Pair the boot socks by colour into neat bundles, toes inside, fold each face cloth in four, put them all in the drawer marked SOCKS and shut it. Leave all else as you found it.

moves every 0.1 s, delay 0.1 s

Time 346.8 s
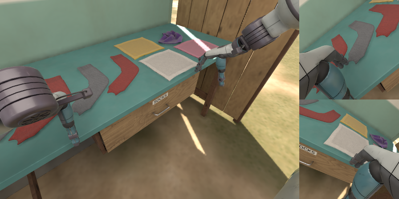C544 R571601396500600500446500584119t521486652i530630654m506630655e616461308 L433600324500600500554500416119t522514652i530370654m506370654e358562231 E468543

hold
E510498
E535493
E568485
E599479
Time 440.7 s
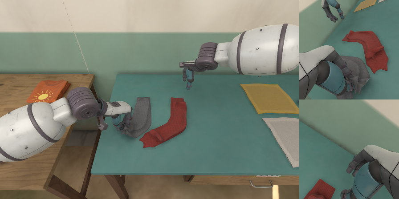C546 R551630407500600500500500600050t521523653i530593655m505593654e629528307 L470644349500600499433500426000t521453654i530433655m506435655e358604269 E500546

L512492510501494500500
L512493510501494500500
L511494511500493500500t503477492
L510494511500493500500
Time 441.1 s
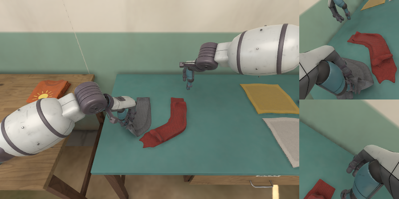C546 R551630407500600500500500600050t521523653i530593655m505593654e629528307 L475641353500600500439500420000t521453654i530433655m506435655e363606273 E500546

L509497510500494500500
L508498510500494500500
L508500510501493500500
L507501510501493501500
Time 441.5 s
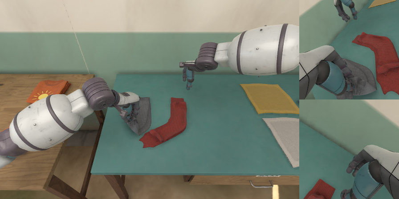C546 R551630407500600500500500600050t521523653i530593655m505593654e629528307 L479639358500600499449500414000t521453654i530433655m506435655e370610278 E500546

L507501510500494500500
L507501510500493500500
L507502510500493500500e511503508
L506503510500494501500
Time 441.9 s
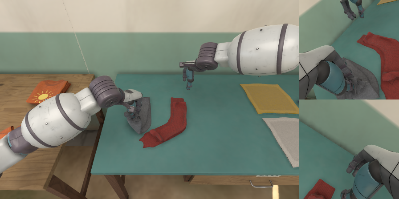C546 R551630407500600500500500600050t521523653i530593655m505593654e629528307 L482639362500600499458500409000t521453654i530433655m506435655e375612282 E500546

L505502511501494500500
L506504510501493500500
L505504510500493500500
L505504510500494500500
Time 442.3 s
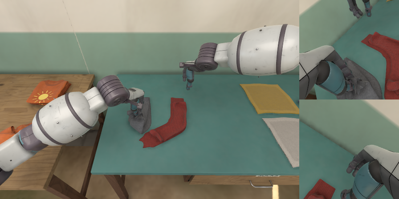C546 R551631407500600500500500600050t521523653i530593655m505593654e629528307 L484641367500600500467500406000t520453654i530433655m506435655e380614284 E500546

L505504511500494500500
L504505511500493501500
L504505511500493500500
L503505511501493500500
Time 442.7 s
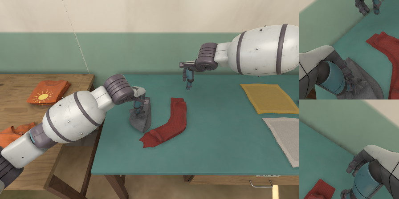C546 R551630407500600500500500600050t521523653i530593655m505593654e629528307 L486643371500600499476499403000t520453654i530433655m506435655e385616287 E500546

L503506511501493500500
L502508511500494501500
L502511512500494501500
L503513512501493500500
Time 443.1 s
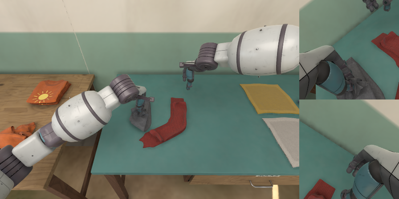C546 R551630407500600500500500600050t521523653i530593655m505593654e629528307 L487645376500600499484499401000t520453654i530434655m506435655e389618288 E500546

L502516512501493500500
L502516512500494500500
L501515511500494500500
L501513510501495500500e507503502
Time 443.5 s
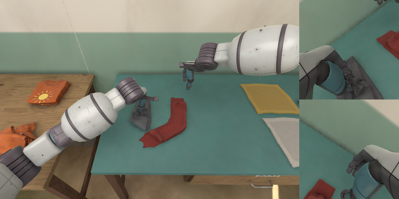C546 R551630407500600500500500600050t521523653i530593655m505593654e629528307 L488652382500600499495499400000t520453654i530434655m506435655e395622289 E500546

L501510507501497500500
L500506505500498500500
hold
hold
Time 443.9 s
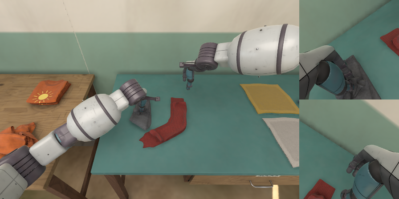C546 R551630407500600500500500600050t521523653i530593655m505593654e629528307 L489656384500600499499499400000t520453654i530434655m506435655e397622290 E500546

hold
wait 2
L499501501
hold
hold
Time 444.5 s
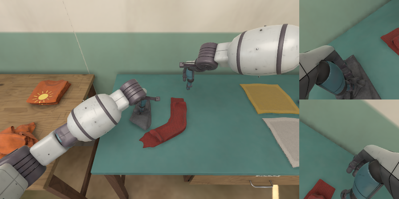C546 R551630407500600500500500600050t521523653i530593655m505593654e629528307 L488656384500600499499499400000t520453654i530434655m506435655e397622290 E500546

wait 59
L501501502
L503502504
L504503505501499500500
L503503504
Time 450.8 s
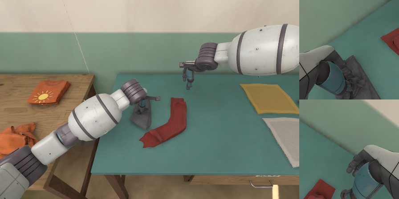C546 R551630407500600500500500600050t521523653i530593655m505593654e629528307 L489657386500600500500500400000t520453654i530434655m506435655e398622290 E500546

L502502502
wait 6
Lt503478493i499513495m500506497
Lt502489495i500504497m500499498
Lt502505499i500491500m500488500
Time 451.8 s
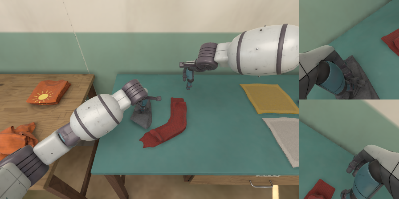C546 R551630407500600500500500600050t521523653i530593655m505593654e629528307 L490657386500600500500500400000t520453654i529433655m506434655e399623290 E500546

Lt501514500i501483501m500483500
Lt501516500i500484500m500484500
Lm500492500
Lt501507500i500497500
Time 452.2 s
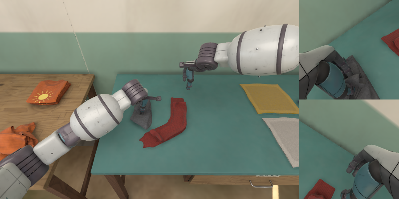C546 R551630407500600500500500600050t521523653i530593655m505593654e629528307 L490657386500600500500500400025t521464653i530419655m506419655e399623290 E500546

Lt500502500i500501500
Lt500499500i500501500
Lt500498500
hold
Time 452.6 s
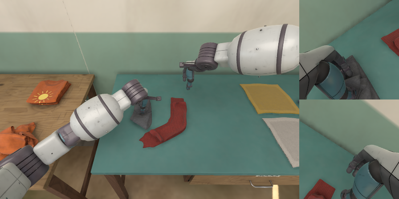C546 R551630407500600500500500600050t521523653i530593655m505593654e629528307 L490657386500600500500500400032t521469653i530417655m506416654e399623290 E500546

hold
L500493500500501500500t500503500i500497500m500497500
L500484499t500506500i500493500m500494500
L500474499t500510500i500490500m500491500
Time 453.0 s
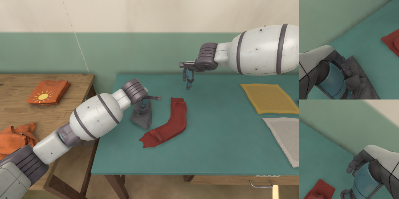C546 R551630407500600500500500600050t521523653i530593655m505593654e629528307 L490655386500600500499500400034t521469653i530415655m506415654e399622290 E500546

L500471498500501500500t500511500i500489500m500490500
L500475497500504500500t500511500i500489500m500489500e494489507
L501484494499507500500t500511500i500490500m500489500
L501490492499510500500
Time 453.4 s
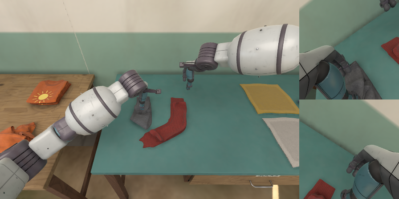C546 R551630407500600500500500600050t521523653i530593655m505593654e628528307 L490645385500600501495501400059t521481653i530402655m506402655e397619293 E500546

L502492489500511500500
L502492486500511500500
L503493484500511500500
L503493482500512500500
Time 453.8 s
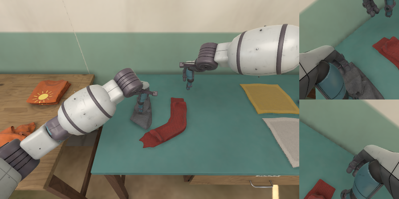C546 R551630407500600500500500600050t521523653i530593655m505593654e629528307 L491641379499600501478501403070t521487653i530397655m506397654e391616292 E500546

L504495480499512499500
L504496480499511499500
L505496480500511500500
L505497479500511500500e488494496
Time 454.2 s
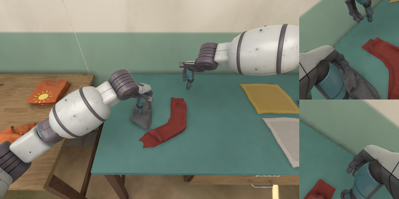C546 R551630407500600500500500600050t521523653i530593655m505593654e629528307 L493639371500600501461501408070t521487653i530397655m506397654e387615289 E500546

L504498479499511500500
L504498480499511500500
L505499481499512500500
L505499482499512499500
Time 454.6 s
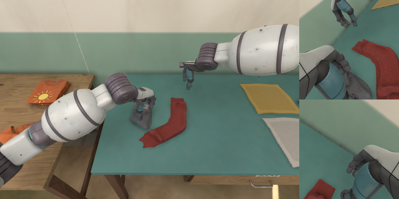C546 R551630407500600500500500600050t521523653i530593655m505593654e629528307 L495638362499600500446500416070t521487653i530397655m506397654e382613288 E500546

L505500483500511499500
L505502484500511500500
L505503484499511500500
L505504485499511500500
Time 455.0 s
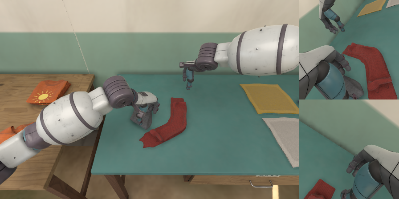C546 R551630407500600500500500600050t521523653i530593655m505593654e629528307 L497638355500600500433500426070t521487653i530397655m506397654e380612286 E500546

L505505485500511500500
L506506484500512500500
L507507484499512499500
L506508485499511499500
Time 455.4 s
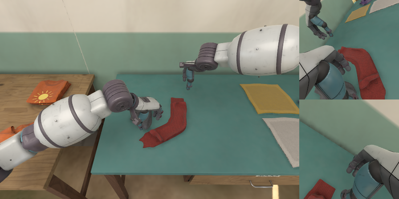C546 R551630407500600500500500600050t521523653i530593655m505593654e629528307 L500641348500600500421500439070t521487653i530397655m506397654e378612285 E500546

L506508486500511500500
L506508487500510500500
L505507489500508500500
L503506492500506500500
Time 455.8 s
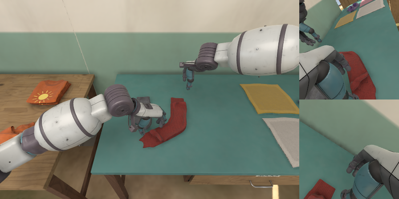C546 R551630407500600500500500600050t521523653i530593655m505593654e629528307 L502644342500600501413500450070t521487653i530397655m506397654e377612284 E500546

L502503495499504500500
L501502497499502500500
hold
hold
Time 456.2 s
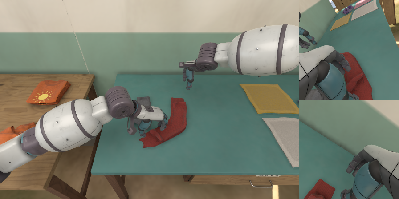C546 R551630407500600500500500600050t521523653i530593655m505593654e629528307 L502645341500600500411500454070t521487653i530397655m506397654e377612284 E500546

hold
L501503501
L501508501
L502513501
L502517501
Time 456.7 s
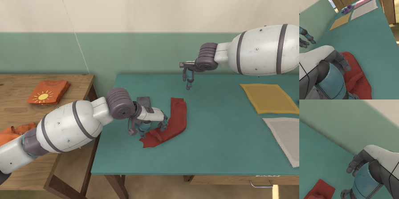C546 R551631407500600500500500600050t521523653i530593655m505593654e629528307 L503648341500600500411500454070t521487653i530397655m506397654e378613283 E500546

L502519501
L502519501
L502517501
L502514501501499499500
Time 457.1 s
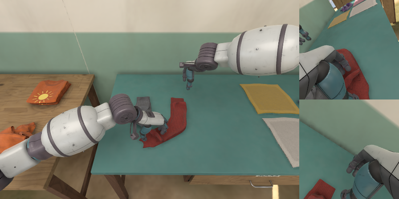C546 R551630407500600500500500600050t521523653i530593655m505593654e629528307 L504656342500600500411500454070t521487653i530397655m506397654e379616281 E500546

L501510501
L501507500
hold
hold
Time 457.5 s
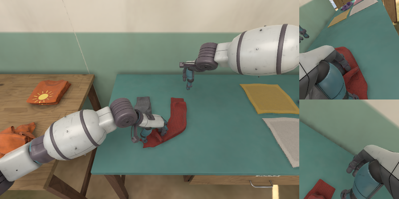C546 R551630407500600500500500600050t521523653i530593655m505593654e629528307 L504660342501600500412501453070t521487653i530397655m506397654e380618280 E500546

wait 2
L500501500
L500503500
L500504500
L500503500
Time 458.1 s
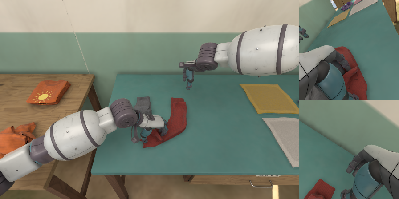C546 R551630407500600500500500600050t521523653i530593655m505593654e629528307 L504660342500600500412501453070t521487653i530397655m506397654e380618280 E500546

L500503500
L500503500
L500503500
L500503500
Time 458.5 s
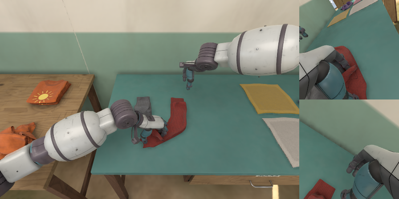C546 R551630407500600500500500600050t521523653i530593655m505593654e629528307 L504661342501600501412501453070t521487653i530397655m506397654e380618280 E500546

L500503500
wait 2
Lt500494500i500503500m500503500
L501503501t500493500i500505500m500505500
L502503501t500493500i500505500
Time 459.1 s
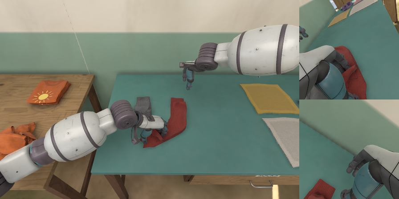C546 R551631407500600500500500600050t521523653i530593655m505593654e629528308 L504661342501600501412502453067t521485653i530398655m506398654e380618280 E500546

L502503501i500505500m500505500
L501503501499500501500t500496500i500505500m500505500
L501503501i500505500
L501503501t500497500i500505500m500504500
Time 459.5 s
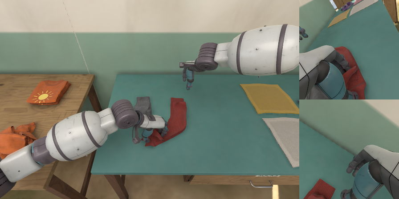C546 R551631407500600500500500600050t521523653i530593655m505593654e629528308 L505661343501600501412501453056t521479653i530403655m506403654e381619280 E500546

L501503501t500497500i500505500m500504500
L501503501t500496500i500505500m500504500
L501503501i500505500m500504500
L501503500t500496500i500505500m500504501
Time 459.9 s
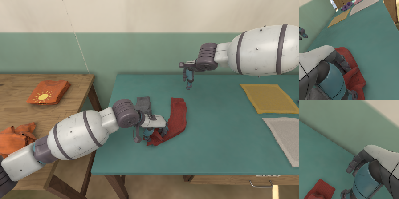C546 R551630407500600500500500600050t521523653i530593655m505593654e629528308 L506661343501600501412501453050t521477653i530407655m506407654e381619281 E500546

L501503500t500496500i500505500m500504501
L501503501t500496500i500505500m500504500
L502503501t500496500i500505500m500505500
Lt500496500i500505500m500505500
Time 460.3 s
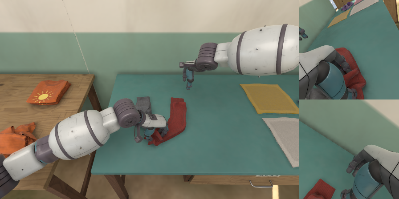C546 R551630407500600500500500600050t521523653i530593655m505593654e629528308 L507661344501600501412501453040t522472653i530412655m506412654e382619281 E500546

L501503501t500496500i500506500m500505500
L501503501t500496500i500506500m500505500
L502504501t500496500i500506500m500505500
Lt500495500i500506500m500505500
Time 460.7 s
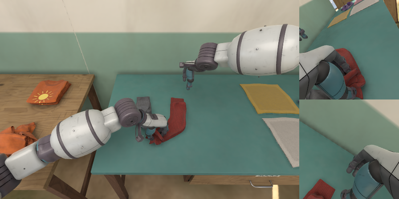C546 R551630407500600500500500600050t521523653i530593655m505593654e629528308 L508661344501600501412501453030t522468653i530418655m506418654e383619282 E500546

L501503500t500495500i500506500m500505500
L501503500t500495500i500506500m500505500
L501504501t500495500i500507500m500505500
L501504501t500495499i500507499m500505500
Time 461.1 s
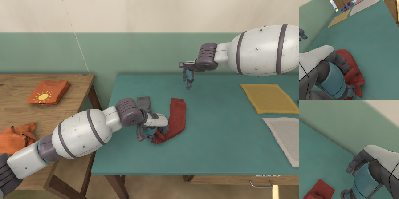C546 R551630407500600500500500600050t521523653i530593655m505593654e629528307 L509661345501600501412501453018t522462654i530424655m506423654e384620283 E500546

L501503500t500495499i500507499m500505500
L501503500t500495500i500507499m500505500
L501503501m500505500
Lt500496500i500505500m500505500
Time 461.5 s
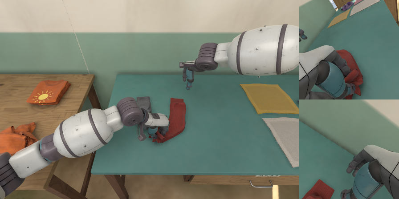C546 R551630407500600500500500600050t521523653i530593655m505593654e629528307 L510661345501600501412501453008t521458653i530431655m506429654e385620283 E500546

L500503500t500493500i500506500m500505500
Li500506500m500505500
Lt500497499i500506499m500506500
Li500502499m500506500
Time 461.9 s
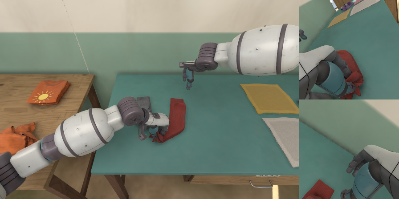C546 R551630407500600500500500600050t521523653i530593655m505593654e629528308 L510661345501600501412501453004t521458655i530434656m505434655e385620284 E500546

Lt501489497i500506498m500502499
Lt501482496i499509497m501502498
L499504499t502476493i499514495m501504497
Lt502473492i499516494m501506497
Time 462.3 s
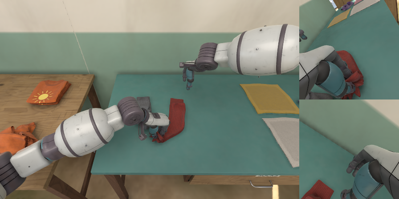C546 R551630407500600500500500600050t521523653i530593655m505593654e629528308 L510661345501600501412501453002t521458655i530435656m506435655e385620284 E500546

Lt503474491
hold
Lt502474491i498517493
R502500501 L500501499
R505500501 L501497500499499500500
R508500502 L502491501499498500500
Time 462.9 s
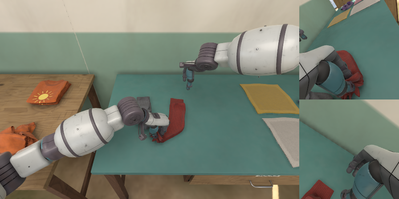C546 R551630407500600500500500600050t521523653i530593655m505593654e629528307 L510661345500600500412500453001t520457655i528435656m506435655e386620284 E500546

R512500503 L504484502500497500500
R514500503 L505481502500496501500
R514501502 L505482503500496501500
R511501502 L505484504500496500500
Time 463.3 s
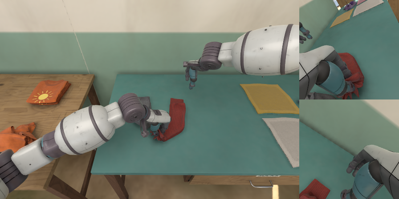C546 R556630408500600500500500600050t521523653i530593655m505593654e631529305 L512654346500600500414500449001t520457655i528435656m506435655e388619286 E500546

R509500502 L506488504500495500500
R507500502 L507490504500494500500
R506500501 L508491504500493500500
R506500500e502498498 L509491505500493500500
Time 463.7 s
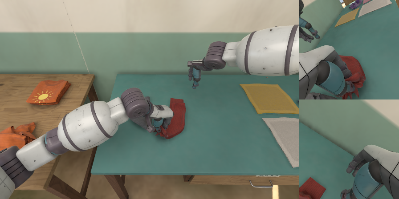C546 R560630409500600500500500600050t521523653i530593655m505593654e633529304 L514649348500600500418500442001t520456655i528435656m506435655e391619289 E500546

R506500501e501498499 L510491505500493500500
R505500501e501498499 L510492506500493500500
R505501501 L510492506500494500500
R504500501 L511493507500494500500
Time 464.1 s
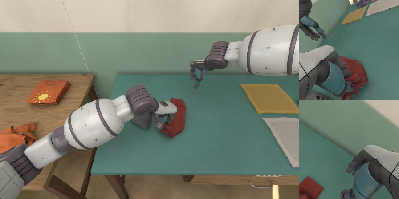C546 R562630409500600500500500600050t521523653i530593655m505593654e633528303 L518645349500600499424500435001t520456655i528435656m506435655e395620291 E500546

R504500501 L511494507501493500500
R504500501 L511495507501493501500
R505500500 L510496506500493501500
R504500500 L509497507500493500500
